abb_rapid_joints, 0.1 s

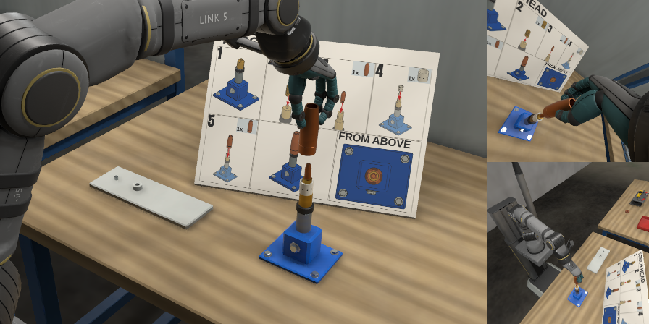R joints 48 16 40 84 -16 47 9, 556 -122 257, 0 0 -100, 97 -25 0, 19, tips 13 23 104, 20 55 105, 6 55 106. Torso joints 530. Base. Camera -166 -500 660, 71 49 -51, 57 -82 2
MoveAbsJ [47.9,16.0,39.9,83.9,-15.8,47.0,8.9], vmax, fine, tool0;
g_MoveTo 19.0;
Set_thumb [13.3,23.5,104.1];
Set_index [20.0,54.7,104.7];
Set_middle [5.5,55.4,105.5];
Set_torso [530.2];
Set_base [0.0,0.0,0.0];

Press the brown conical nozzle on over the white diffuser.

MoveAbsJ [47.9,16.2,39.3,85.7,-16.3,44.9,9.2], vmax, fine, tool0;
g_MoveTo 4.1;
Set_thumb [14.1,36.7,100.3];
Set_index [19.2,49.5,103.3];
Set_middle [5.1,47.8,103.1];
Set_base [0.1,-0.1,0.0];
